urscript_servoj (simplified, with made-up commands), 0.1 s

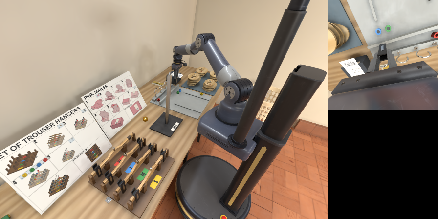R joints 20 70 40 0 69 -35, 661 -221 145, 1 -1 -100, -26 97 -1, 23. Torso joints 544. Base. Camera -172 795 776, 55 -58 -60, -71 -70 4
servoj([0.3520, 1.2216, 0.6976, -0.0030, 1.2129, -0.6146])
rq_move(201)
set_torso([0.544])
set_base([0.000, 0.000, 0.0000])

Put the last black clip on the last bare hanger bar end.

servoj([0.2653, 1.0973, 0.8842, -0.0019, 1.1558, -0.5286])
rq_move(255)
set_base([0.000, 0.000, -0.0002])
